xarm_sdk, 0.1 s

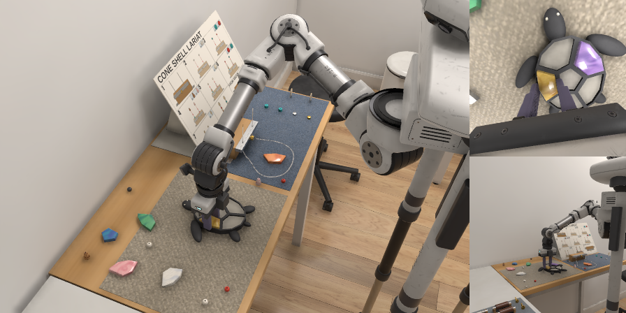R 629 88 31, 0 0 -100, -21 -98 0, 31. Base. Camera 351 832 1040, 20 -69 -70, -96 -28 0
arm.set_servo_cartesian([628.8, 88.4, 31.0, -180.0, -0.2, -12.2])
arm.set_gripper_position(242)
base.move(0.0, 0.0, 0.0)

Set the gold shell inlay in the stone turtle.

arm.set_servo_cartesian([628.7, 88.3, 30.2, -180.1, -0.2, -12.2])
arm.set_gripper_position(439)
base.move(-0.1, 0.0, 0.0)
